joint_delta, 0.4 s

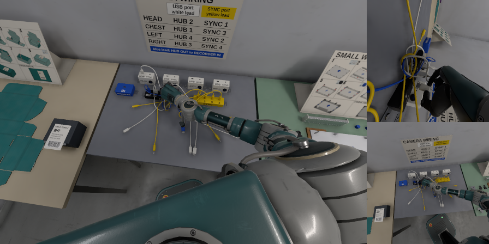R joints 18 33 -53 85 -49 -23 25, 602 -115 68, 82 -33 -46, 43 89 12, 5, tips 19 32 107, 18 60 108, 7 45 62, -10 43 56, -22 42 51. Torso joints 843. Base. Head -18 65. Camera 110 -22 741, 39 -13 -91, -31 -95 0

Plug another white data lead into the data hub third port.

R492493509489481509510495t499508496i502491495m500500500r500500500l500500500 B500500500
